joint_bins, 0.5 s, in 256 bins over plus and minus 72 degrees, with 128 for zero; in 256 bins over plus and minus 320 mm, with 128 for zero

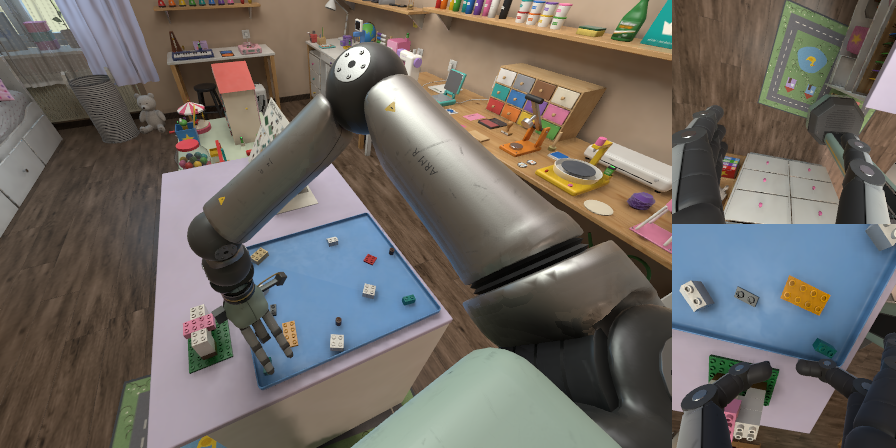R joints 110 8 -130 106 -49 10 -6, 466 -37 77, 0 0 -100, -98 -19 0, 23, tips 0 -21 129, 23 102 129, 0 20 131, -23 103 129. L joints -7 139 -13 100 -57 44 -159, 421 557 331, 0 0 -100, 0 -100 0, 126, tips 0 76 145, 23 -74 147, 0 -74 147, -23 -74 147. Torso joints 723. Base. Head -32 43. Camera 125 -41 674, 62 -38 -69, -52 -85 0

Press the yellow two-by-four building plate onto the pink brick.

121 139 129 134 123 118 58 47 128 128 128 128 128 128 128 128 128 128 128 128 128 128 128 128 128 128 128 255 128 128 128 128 128 128 128 128 128 128 128 128 128 128 128 128 128 128
